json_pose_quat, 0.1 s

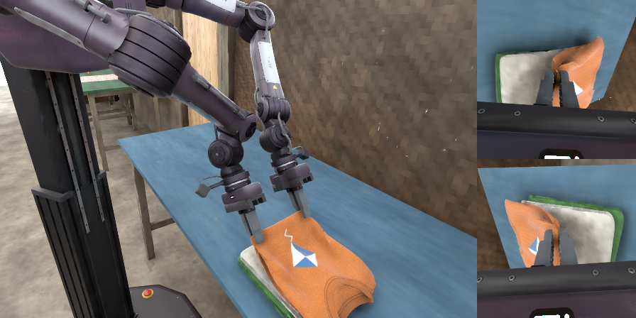R 459 -2 113, 50 -31 -81, -69 42 -59, 8. L 542 133 114, 50 -30 -81, 69 -42 59, 8. Base. Camera 613 -517 568, -33 84 -43, 93 37 1
{"right": {"position": [0.459, -0.002, 0.113], "rotation": [0.149, -0.467, 0.829, -0.270], "gripper": 0.008}, "left": {"position": [0.542, 0.133, 0.114], "rotation": [0.270, 0.829, 0.466, 0.153], "gripper": 0.008}, "base": [0.000, 0.000, 0.000]}

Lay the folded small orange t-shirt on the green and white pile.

{"right": {"position": [0.450, 0.005, 0.101], "rotation": [0.153, -0.466, 0.826, -0.278]}, "left": {"position": [0.532, 0.140, 0.103], "rotation": [0.278, 0.826, 0.465, 0.156]}}
